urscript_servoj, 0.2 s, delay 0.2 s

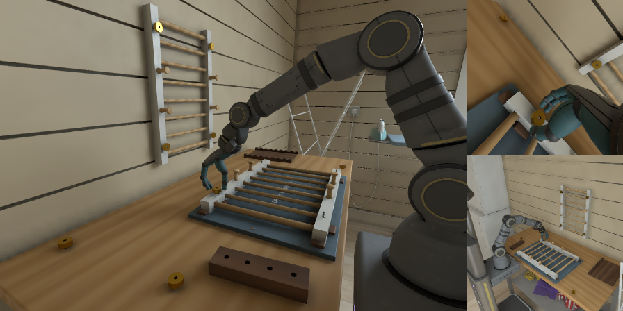R joints 19 20 12 101 0 30 -10, 540 -45 67, -13 -1 -99, 99 2 -13, 36, tips 12 15 105, 21 63 105, 5 63 106. Torso joints 493. Base. Camera 216 474 309, 45 -86 -24, -89 -46 0
servoj([0.3231, 0.3549, 0.2111, 1.7660, -0.0028, 0.5200, -0.1669])
rq_move(141)
set_thumb([0.012, 0.015, 0.105])
set_index([0.021, 0.063, 0.105])
set_middle([0.005, 0.063, 0.106])
set_torso([0.493])
set_base([0.000, 0.000, 0.0000])

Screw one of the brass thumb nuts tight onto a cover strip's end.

servoj([0.7023, 0.6130, 0.6069, 1.4923, 0.1638, 0.9127, -1.2441])
rq_move(140)
set_index([0.020, 0.064, 0.105])
set_base([0.000, 0.000, -0.0001])
